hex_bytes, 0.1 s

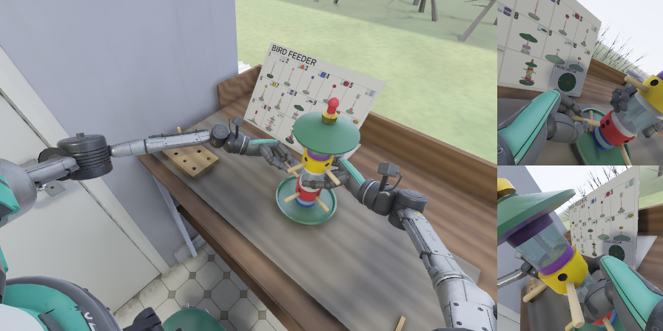R 146 464 386, -89 40 22, 24 0 97, 43, tips 16 17 124, 24 72 125, 7 76 125, -10 43 56, -22 41 51. L 105 524 459, 61 40 -68, -73 -5 -68, 0, tips 20 -43 123, 19 -64 126, 6 -44 74, -10 -40 66, -21 -39 60. Base. Camera 1538, -1 74 67, 100 1 0

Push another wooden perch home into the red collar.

800800800800800800B5E80080080080080080080080080080080080080080080081181282B81D7E47EEFFF800800800800800800800800800800800800800800800800800800
